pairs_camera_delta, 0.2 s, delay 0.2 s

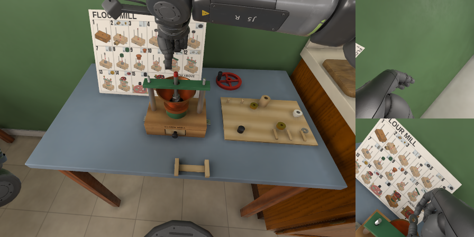R -26 -153 467, 1 62 79, -6 -79 62, 8, tips 18 30 106, 18 62 108, 6 45 65, -10 41 57, -22 41 52. L -422 -53 262, -1 -62 -79, 20 77 -61, 96, tips 15 11 123, 21 -104 125, 4 -105 125, -12 -105 122, -28 -103 103. Base. Head 4 45. Camera 1292, -1 -62 -79

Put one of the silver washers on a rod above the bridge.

R: position x=-54 y=+30 z=-10 rotation rx=-0.1 ry=-0.9 rz=-0.6 grip=-8 thumb thumb_x=+0 thumb_y=+2 thumb_z=-2 index index_x=+0 index_y=-5 index_z=-3 middle middle_x=+0 middle_y=-1 middle_z=+1 ring ring_x=+0 ring_y=+0 ring_z=+0 little little_x=+0 little_y=+0 little_z=+0 | L: position x=+0 y=+0 z=+0 thumb thumb_x=+0 thumb_y=+0 thumb_z=+0 index index_x=+0 index_y=+0 index_z=+0 middle middle_x=+0 middle_y=-1 middle_z=+0 little little_x=+0 little_y=+0 little_z=+1 | base forward=+0 left=+0 turn_left=+0.0
